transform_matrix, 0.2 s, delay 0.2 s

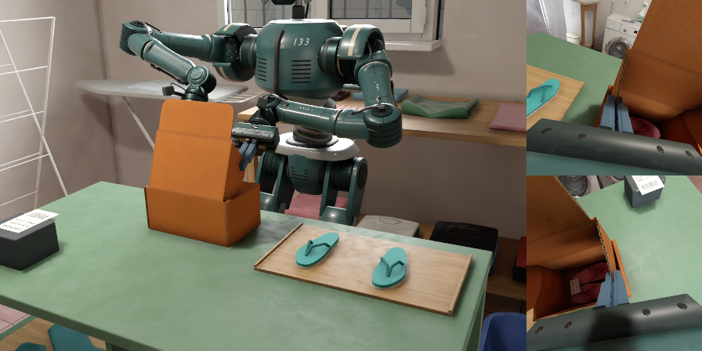R 491 -97 170, 61 2 -79, -1 -100 -3, 2. L 491 102 170, 88 14 -45, 17 -98 4, 2. Base. Camera 1489 821 565, -79 -52 -33, -54 84 -3
right matrix: 0.792 -0.007 0.611 0.491 -0.026 -0.999 0.022 -0.097 0.610 -0.034 -0.791 0.170; gripper: 0.002
left matrix: 0.436 0.173 0.883 0.491 0.113 -0.984 0.137 0.102 0.893 0.040 -0.449 0.170; gripper: 0.002
base: 0.000 0.000 0.000

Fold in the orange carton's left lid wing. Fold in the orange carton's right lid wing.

right matrix: 0.615 0.016 0.789 0.478 -0.046 -0.997 0.056 -0.094 0.788 -0.071 -0.612 0.141; gripper: 0.000
left matrix: 0.198 0.165 0.966 0.479 0.096 -0.984 0.149 0.100 0.975 0.064 -0.211 0.139; gripper: 0.000
